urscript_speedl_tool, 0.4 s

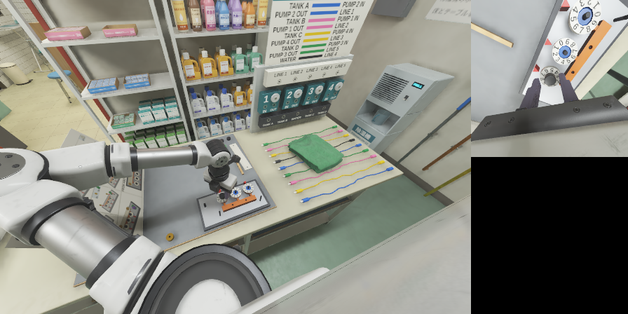R -53 549 317, 0 100 0, 88 -1 -48, 37. Base. Camera 631, 0 73 68, 100 0 0

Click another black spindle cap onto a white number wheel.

speedl(in_tool([0.159, -0.101, -0.044, 0.03, 0.11, -0.10]), a=5)
rq_move(170)
set_base([0.000, 0.000, 0.000])
